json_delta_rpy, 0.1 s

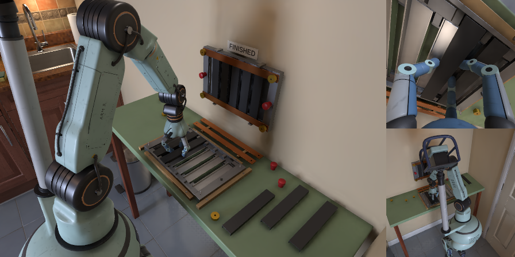R 348 115 26, 2 -3 -100, -1 100 -3, 41, tips 0 -33 146, 22 15 145, -20 15 145. Base. Camera -67 -503 677, 50 63 -59, 78 -63 -2

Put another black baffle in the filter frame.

{"arm": {"grip": 0.18, "thumb": {"thumb_x": 0.0, "thumb_y": -4.0, "thumb_z": 1.0}, "index": {"index_x": 1.0, "index_y": 1.0, "index_z": 1.0}, "middle": {"middle_x": -2.0, "middle_y": 3.0, "middle_z": 1.0}}}
